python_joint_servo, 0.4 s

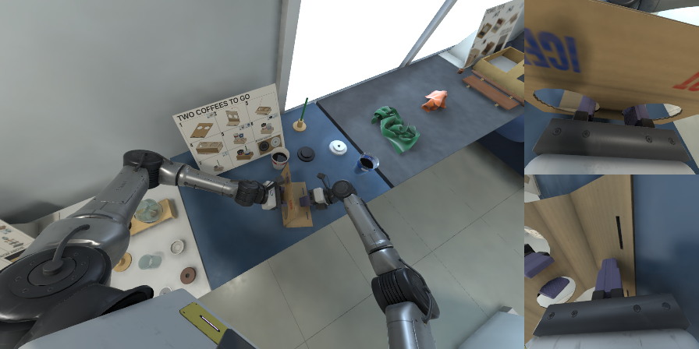R joints 48 15 -70 58 105 -75 -8, 495 -6 797, -43 65 -63, 35 -52 -78, 0. L joints 44 44 -86 112 5 -20 49, 451 57 872, 50 -74 -46, -83 -56 0, 41. Torso joints 395. Base. Camera 214 32 1523, 38 22 -90, 51 -86 0
right.servo_j([0.830, 0.260, -1.218, 1.012, 1.828, -1.301, -0.137])
right.gripper.move(0.000)
left.servo_j([0.766, 0.772, -1.499, 1.954, 0.087, -0.354, 0.849])
left.gripper.move(0.041)
torso.move(0.395)
base.move(0.000, 0.000, 0.000)

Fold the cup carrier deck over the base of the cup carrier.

right.servo_j([0.824, 0.259, -1.222, 1.011, 1.821, -1.294, -0.136])
right.gripper.move(0.001)
left.servo_j([1.029, 0.694, -1.738, 1.944, 0.401, -0.557, 0.772])
left.gripper.move(0.031)
